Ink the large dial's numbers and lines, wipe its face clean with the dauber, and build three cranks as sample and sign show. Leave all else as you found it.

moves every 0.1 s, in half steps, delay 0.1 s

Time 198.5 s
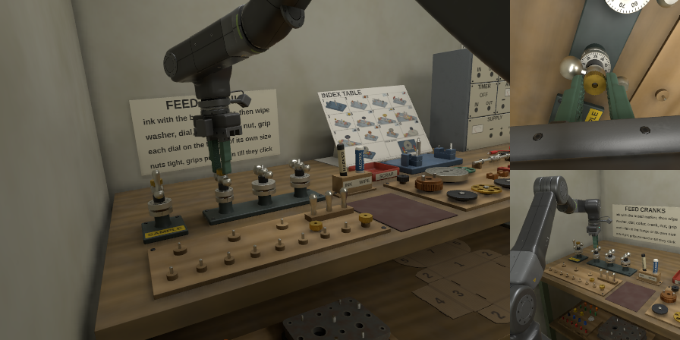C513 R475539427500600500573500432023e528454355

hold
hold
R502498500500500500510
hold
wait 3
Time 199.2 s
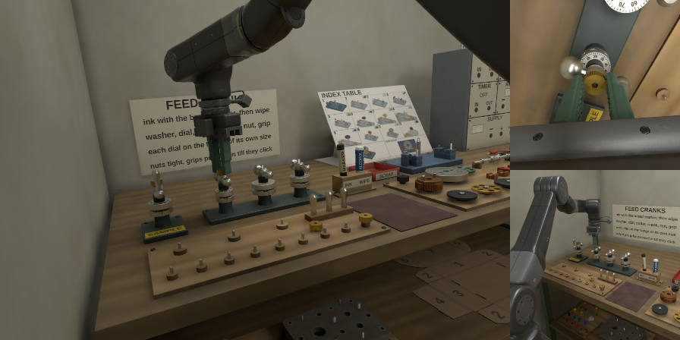C513 R475539427500600500573500432031e528454355

hold
R504496497
R504486497
R506476497500498500500
R520472486500484500500
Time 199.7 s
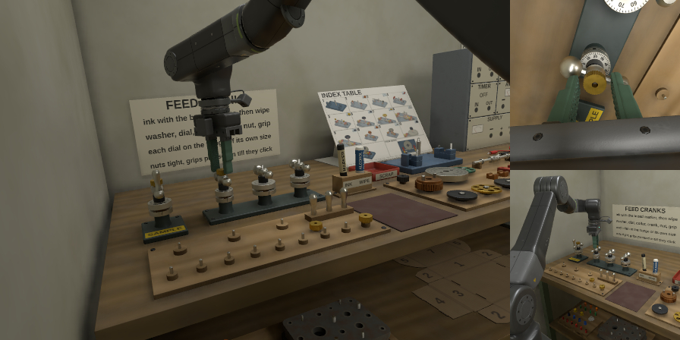C513 R475538427500600500573500432033e528454355

R538476475500470500500
R552488464500462500500
R561502456500462500500
R565512454500462500500
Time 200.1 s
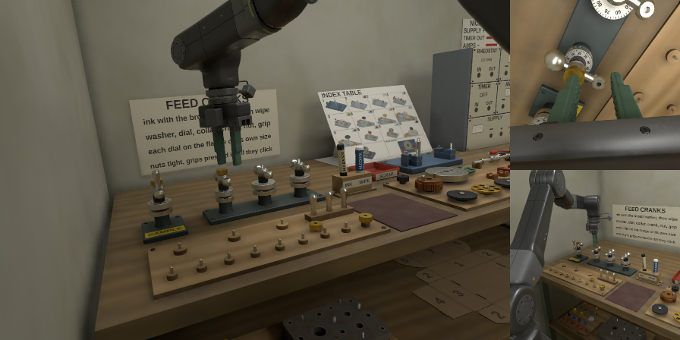C513 R482534422500600500585500447033e534446351

R565516456500462500500
R563518456500462500500
R563520456500462500500
R563520456500462500500
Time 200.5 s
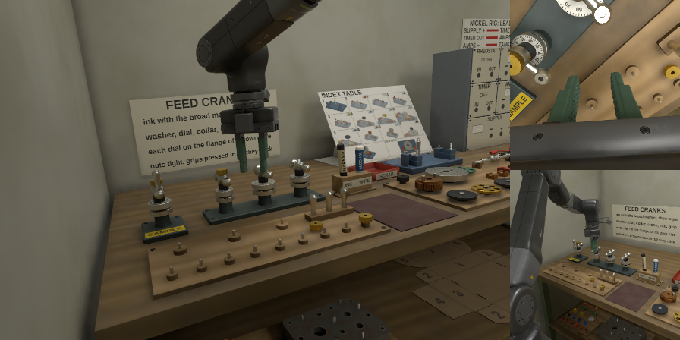C513 R495538413500600500596500473033e542436345

R561520456500462500500
R561520454500462498500
R563522454500462498500
R563522456500462500500
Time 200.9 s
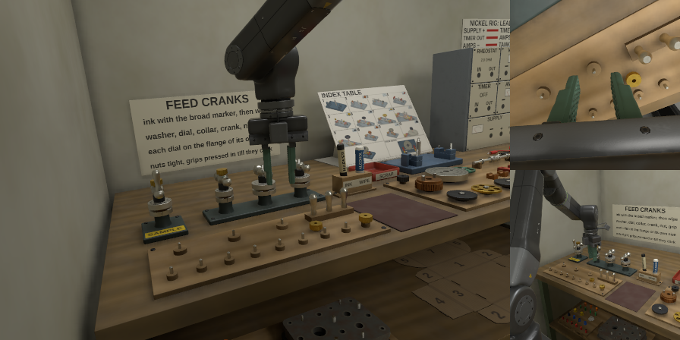C513 R509543403500600500600500502033e549430339

R560522459498462500500
R543530470498466500500
R527536481500472500500
R514524489500482498500
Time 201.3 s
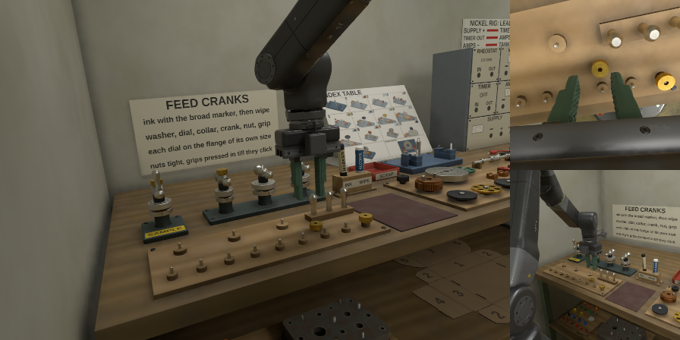C513 R520548395499600500596501530033e553426337

R505506495
hold
hold
R500520498
